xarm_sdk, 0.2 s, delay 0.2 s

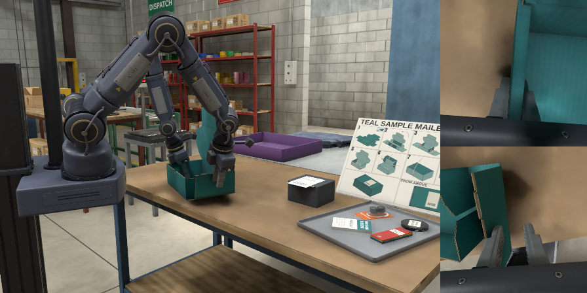R 456 -201 94, -1 36 -93, 2 -93 -36, 25. L 452 151 23, 31 1 -95, 3 -100 0, 9. Base. Camera 22 -1326 443, 36 91 -19, 93 -37 -2
right.set_servo_cartesian([455.9, -201.1, 93.6, -159.0, 0.0, 1.5])
right.set_gripper_position(194)
left.set_servo_cartesian([451.9, 151.3, 23.3, -179.9, -18.0, 1.7])
left.set_gripper_position(71)
base.move(0.0, 0.0, 0.0)

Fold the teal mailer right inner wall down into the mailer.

right.set_servo_cartesian([456.1, -195.8, 90.5, -152.0, 0.0, 1.5])
right.set_gripper_position(340)
left.set_servo_cartesian([452.1, 149.6, 23.8, -180.0, -18.2, 1.7])
left.set_gripper_position(3)
base.move(0.2, 0.0, 0.0)
